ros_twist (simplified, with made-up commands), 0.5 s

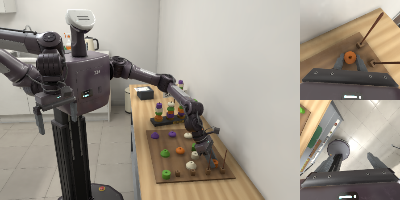R 332 -294 318, 0 0 -100, 0 -100 0, 110. L 705 245 27, 56 10 -82, 17 -98 0, 36. Base. Camera 994 -640 702, -57 73 -38, 78 62 3

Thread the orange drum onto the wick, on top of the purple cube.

right_twist: {linear: {x: 0.000, y: 0.000, z: 0.000}, angular: {x: 0.00, y: 0.00, z: 0.00}}
right_gripper: {position: 0.110}
left_twist: {linear: {x: -0.005, y: 0.009, z: 0.028}, angular: {x: 0.00, y: 0.01, z: 0.00}}
left_gripper: {position: 0.026}
cmd_vel: {linear: {x: 0.000, y: 0.000}, angular: {z: 0.000}}
